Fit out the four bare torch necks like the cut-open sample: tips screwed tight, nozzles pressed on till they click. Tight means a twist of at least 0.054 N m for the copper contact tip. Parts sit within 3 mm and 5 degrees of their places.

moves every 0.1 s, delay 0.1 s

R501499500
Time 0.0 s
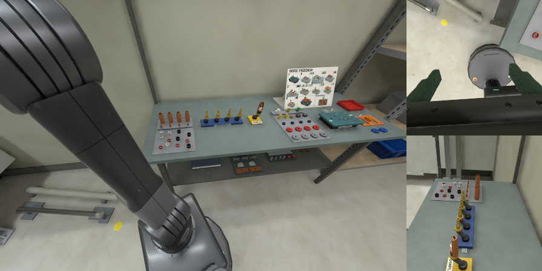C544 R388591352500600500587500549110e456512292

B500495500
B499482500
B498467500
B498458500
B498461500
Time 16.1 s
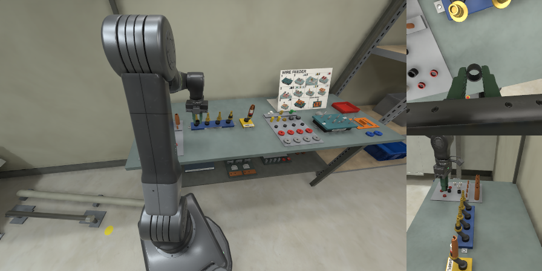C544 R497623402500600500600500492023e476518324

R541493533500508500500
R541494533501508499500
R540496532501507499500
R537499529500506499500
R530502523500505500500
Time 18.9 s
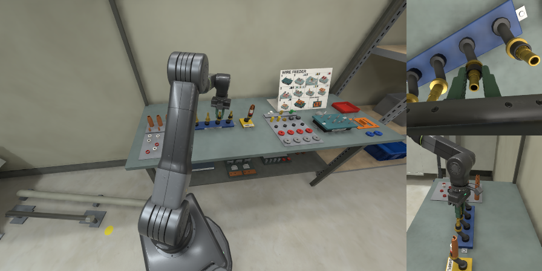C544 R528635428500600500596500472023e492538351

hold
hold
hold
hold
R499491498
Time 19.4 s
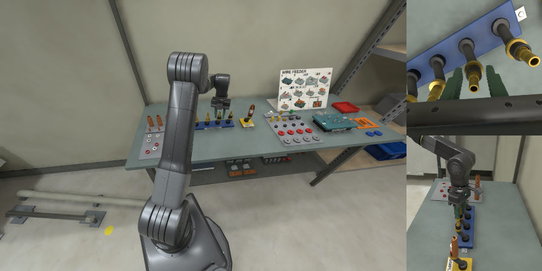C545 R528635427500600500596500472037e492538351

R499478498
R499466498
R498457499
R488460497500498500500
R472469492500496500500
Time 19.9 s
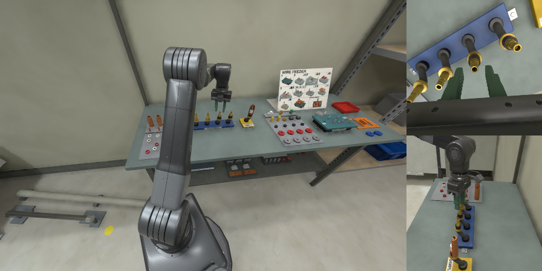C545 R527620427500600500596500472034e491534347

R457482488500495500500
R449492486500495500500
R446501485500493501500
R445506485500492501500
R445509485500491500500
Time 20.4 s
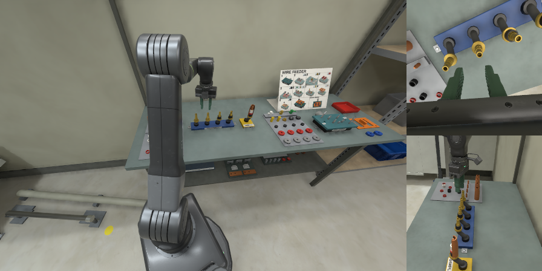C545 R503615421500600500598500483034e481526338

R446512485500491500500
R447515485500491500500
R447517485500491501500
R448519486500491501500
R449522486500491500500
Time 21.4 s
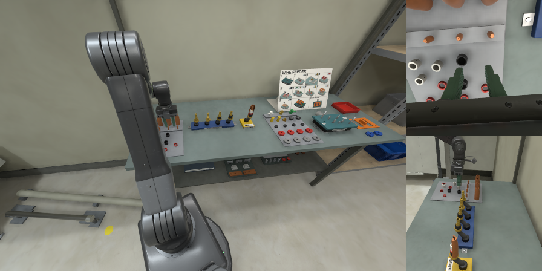C544 R450639408500600500599500515034e458524333

R487526496500495501500
R496515498500496501500
R499506499
R500501499
R500499499
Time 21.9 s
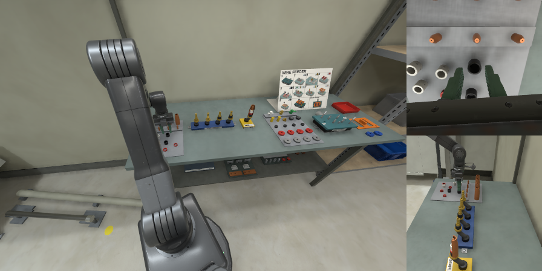C544 R445649406500600500598500522034e453528338

hold
R500502499
R500508499
R500513499
R500513499
R500510499
hold
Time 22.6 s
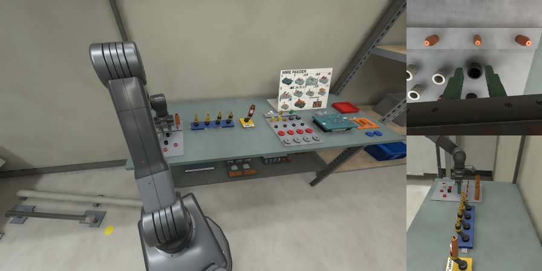C545 R445654406500600499598500522034e452530341

hold
hold
R501499499501500500466
hold
R500499499500500500500
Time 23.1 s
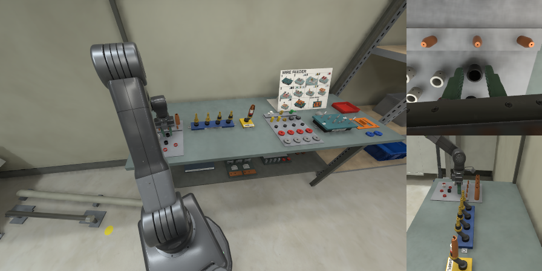C545 R445655406500600500598500522034e452531341

hold
hold
hold
R500493499
R501482499
R505469500500502500500
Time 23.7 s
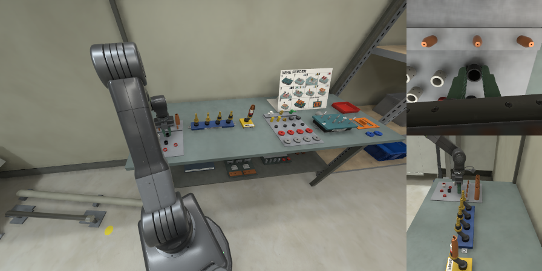C545 R445654406500600500598500522023e452530340

R511458502500503500500
R519454505500504500500
R529458508500506500500
R537465510500507500500
R542470511500507500500
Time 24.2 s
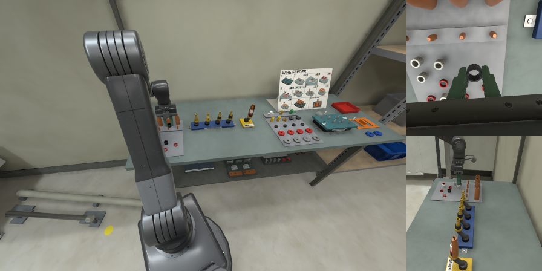C544 R453634409500600500599500515023e459523332

R545475512500507500500
R547480513500508499500
R548484513500508499500
R549487513500508499500
R550490513500508500500
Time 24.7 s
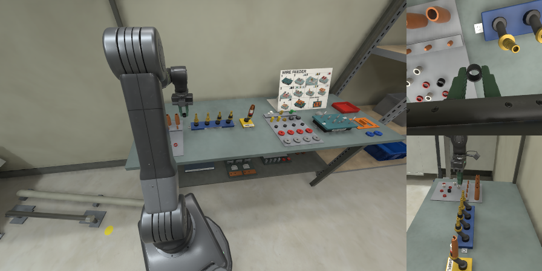C544 R477621416500600500600500501023e469523332

R550493513500508500500
R548497513500508499500
R545500512500507499500
R536504509501505500500
R524506505501504500500
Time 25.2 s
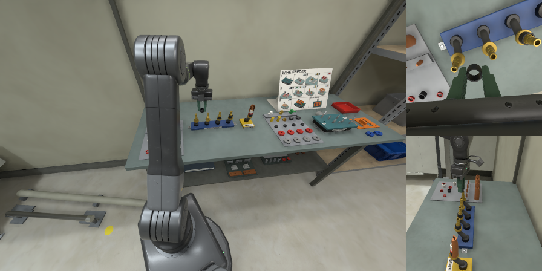C545 R503619423500600499599500487023e479527340

R512505502500503499500
R504502500
hold
hold
hold
hold
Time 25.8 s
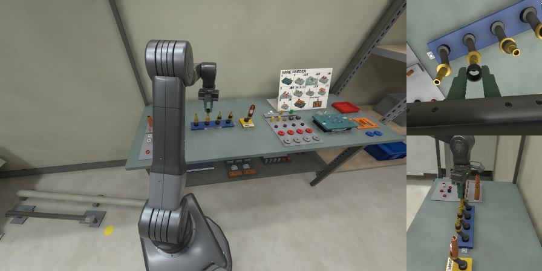C545 R510621425500600500599500483023e482530343

R499505499
R499511499
R500515499
R500515499
R500515498
R499514498
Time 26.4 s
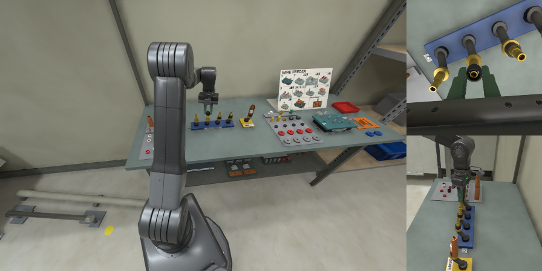C545 R510627425500600499599500483023e483531345

R499513498
R500511499
R500509499
R500507499
R500504499
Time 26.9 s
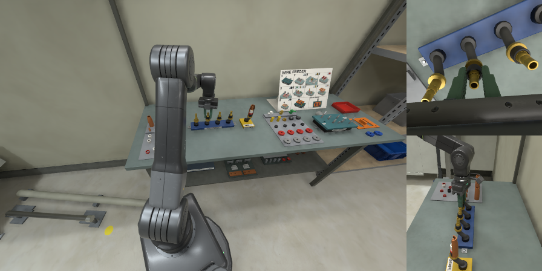C545 R510634425500600499599500483023e483533347

hold
hold
R500500499500500500515
R500500499500500500511
hold
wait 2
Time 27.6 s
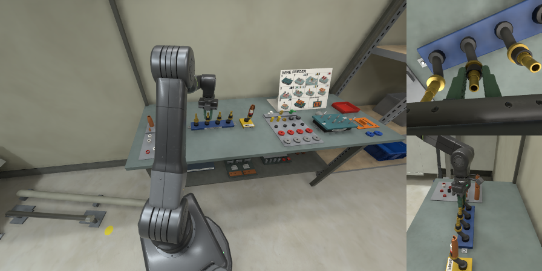C544 R510635425500600500599500483035e483533348

hold
R499492498
R499480499
R498467498
R497457497501499500500
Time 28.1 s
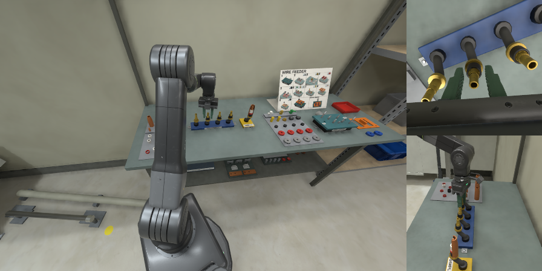C545 R510632425500600499599500483034e483532346

R488460492500497500500
R475472485500496500500
R462488479500495500500
R456501475500493500500
R454511473500492500500
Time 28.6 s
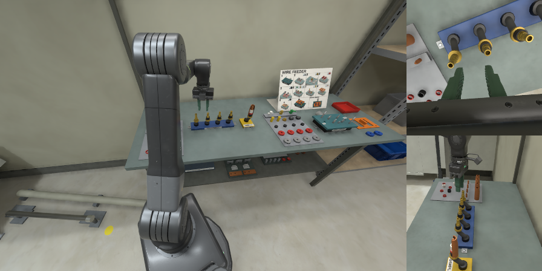C545 R500616420500600500599500488034e478524336

R455516473500491500500
R456519474500491500500
R456522475500491501500
R457524475500491501500
R458524476500491500500
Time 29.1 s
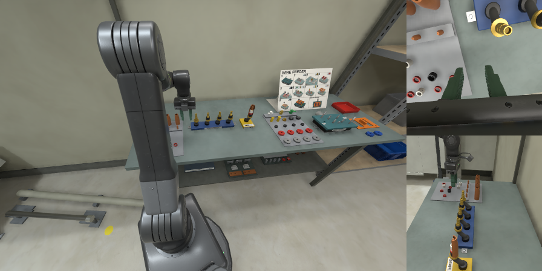C544 R476625407500600500600500504034e469520327

R458526476500491500500
R459528476500491501500
R462529478500491501500
R465528480500493500500
R472524484500494500500
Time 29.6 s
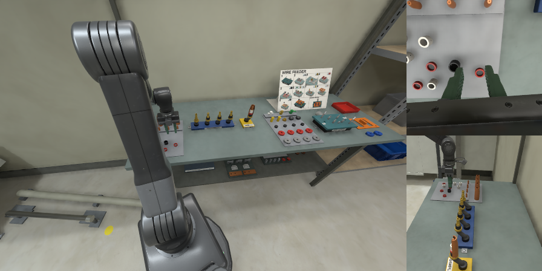C544 R455640395500600500598500521034e460520325

R483519489500495501500
R492512494500496501500
hold
hold
hold
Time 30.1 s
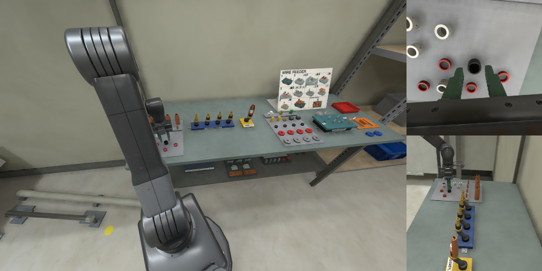C544 R446649390500600500596500529034e455522327

hold
R500506499
R500512499
R500514499
R500512500
hold
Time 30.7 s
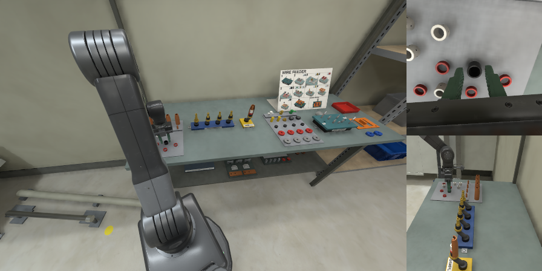C544 R446653390500600500596500529034e454524330

R501502499
hold
hold
R500499499500500500466
hold
hold
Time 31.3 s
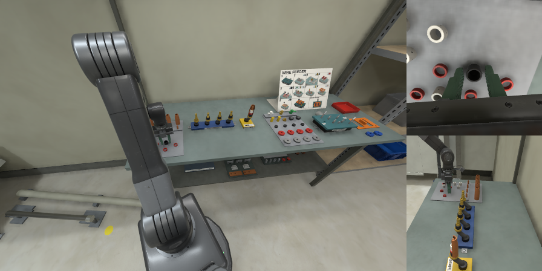C544 R446655390500600500596500529034e453524332

hold
hold
hold
R500497499
R500487499
R501475500
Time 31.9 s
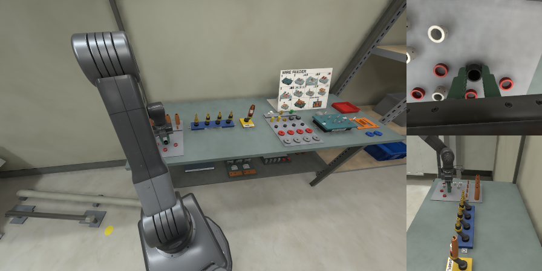C544 R446654390500600500596500529023e453524331

R505464502500501500500
R511458506500503500500
R520459514500504500500
R529464521499505500500
R536471525499507500500
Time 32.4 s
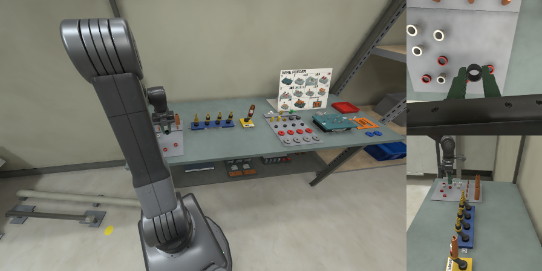C544 R452635395500600500597500525023e459519322

R538476527500508499500
R539479528501508499500
R540482528500509499500
R542485528500509500500
R541487529500508500500
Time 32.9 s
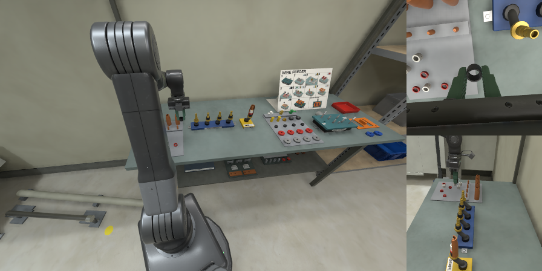C544 R473623409500600499600500509023e467520327

R539490527501507500500
R535495524501507499500
R526500517500506499500
R515504510500505500500
R506503504
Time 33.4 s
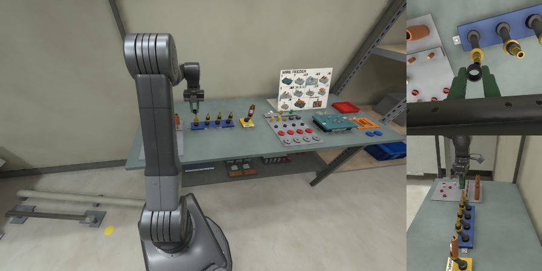C545 R490620422500600499600500497023e474526338

hold
hold
hold
hold
R500505498
R500511498
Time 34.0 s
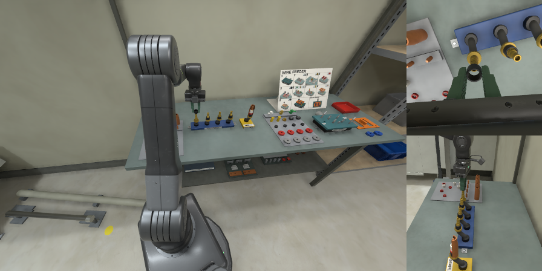C545 R491621423500600500600500495023e475527339

R499515498
R499515498
R499515498
R500514499
R500512499
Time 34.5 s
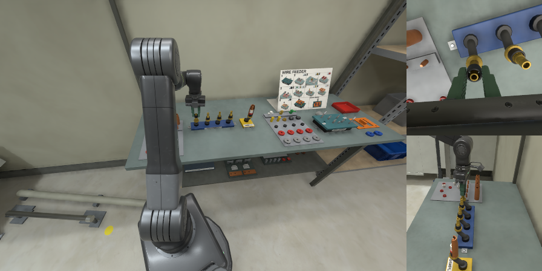C545 R491630423500600500600500495023e475528342

R500511498
R500510498
R500508499
hold
hold
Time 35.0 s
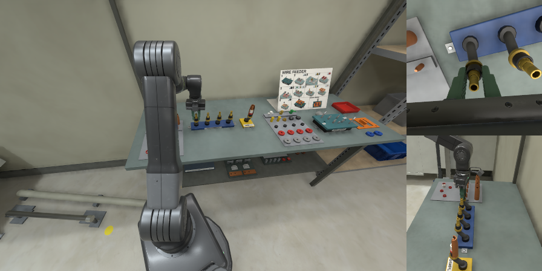C545 R491635423500600500600500496023e475530344

R500500499500500499514
R500500499500500499511
hold
hold
R499496498
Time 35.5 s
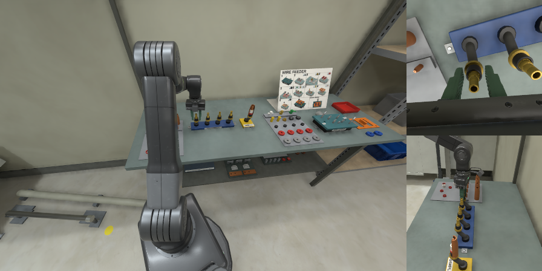C545 R491636423500600500600500496034e475530344

R499485498
R499472499
R500463499
R498462496
R490473487500499500500
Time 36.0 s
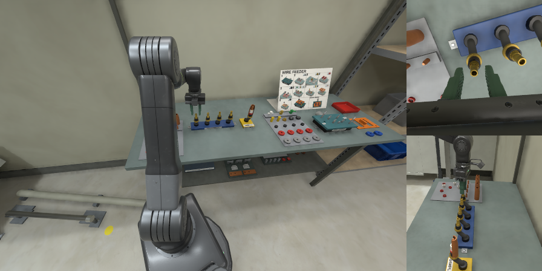C545 R491623423500600500600500495034e474527340

R481489477500498500500
R473506467500497500500
R469517462500497500500
R467524460500496500500
R468527461500496501500
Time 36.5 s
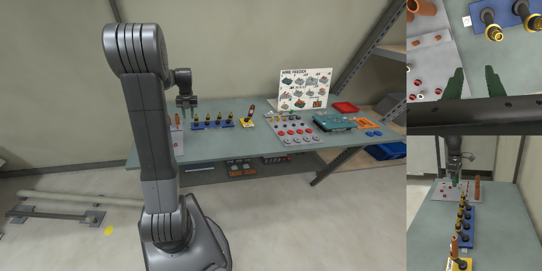C544 R479624408501600500600499500034e471521329

R469530462500496501500
R471533464500496500500
R474535468500496500500
R478534473500497500500
R485528482500497500500
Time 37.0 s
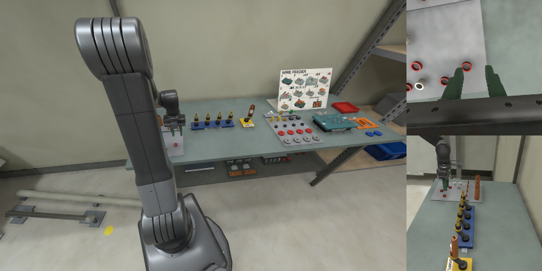C544 R464642390500600500600500507034e464518323

R492520490
R498510496500499501500
hold
hold
hold
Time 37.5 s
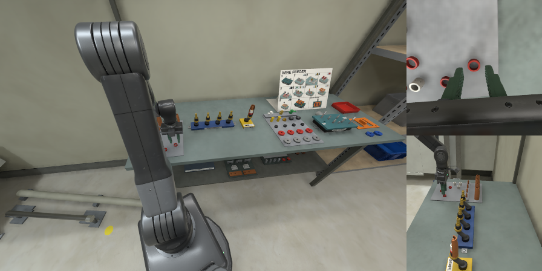C544 R461649386500600500600500510034e461520326

R500507500
R500515500
R500517499
R500513499
hold
R500502499
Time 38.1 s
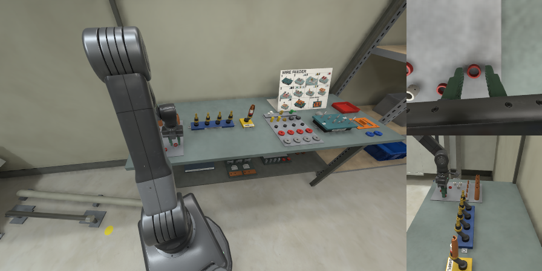C544 R461655387500600500600500510034e460522330

hold
hold
R500499499500500500466
hold
hold
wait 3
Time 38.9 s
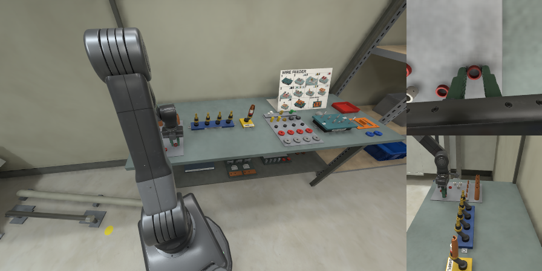C544 R461656387500600500600500510022e460523331

R500497499
R500487499
R501475500
R509463503500501500500
R519458508500503500500
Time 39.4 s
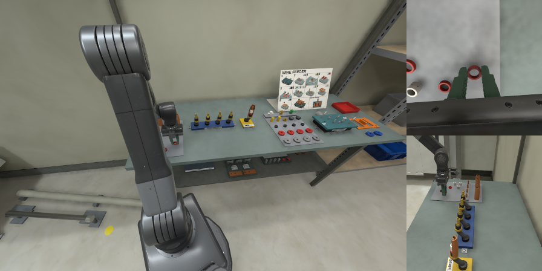C544 R461650387500600500600500510022e461521327

R530461514500504500500
R537468518500505500500
R542475521500506499500
R545479522500507499500
R546483522500508499500
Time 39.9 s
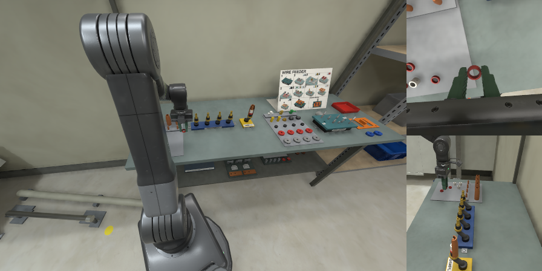C544 R477632395500600500600500502022e470517321

R547485523500509500500
R547487523500508500500
R548488523500508499500
R548489523500509499500
R547491523500509500500
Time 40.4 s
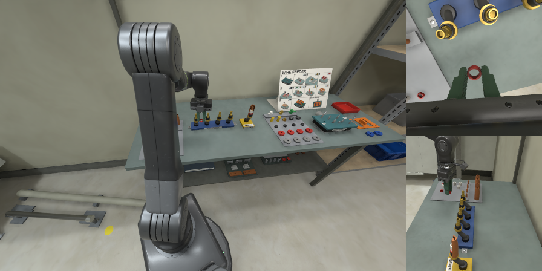C544 R502624407500600500599500487022e479521330

R547492523500508500500
R548493523501508499500
R548495523501508499500
R547496523500508499500
R545498522500507500500
